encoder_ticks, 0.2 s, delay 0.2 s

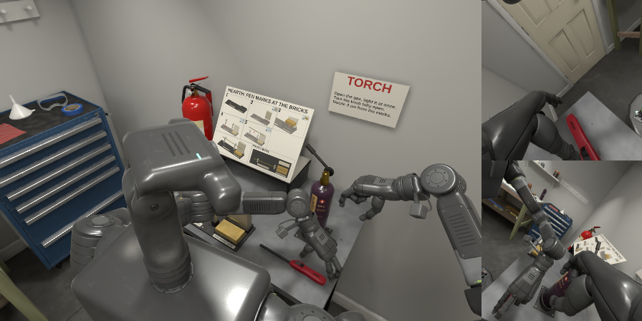R joints 75 66 -56 96 126 -77 -47, 426 -248 292, 0 27 -96, 18 95 26, 29, tips 15 16 124, 15 77 125, 6 44 74, -10 40 66, -21 39 59. L joints 63 -4 -74 75 81 -68 -39, 369 -196 71, 0 0 -100, 30 95 0, 96, tips 15 9 124, 23 -102 125, 6 -103 125, -10 -40 66, -21 -39 59. Torso joints 349. Base. Camera -171 -218 867, 71 37 -61, 44 -90 -2
2902,2795,1410,3145,3487,1169,1509,29,15,16,124,15,77,125,6,44,74,-10,40,66,-21,39,59,2768,2007,1202,2897,2971,1279,1609,96,15,9,124,23,-102,125,6,-103,125,-10,-40,66,-21,-39,59,349,0,0,2048

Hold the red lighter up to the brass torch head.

2901,2794,1410,3145,3486,1171,1508,29,15,16,124,15,77,125,6,44,74,-10,40,66,-21,39,59,2771,2021,1147,2876,3006,1334,1580,96,15,8,124,23,-102,125,6,-103,125,-10,-40,66,-21,-39,59,350,0,0,2048
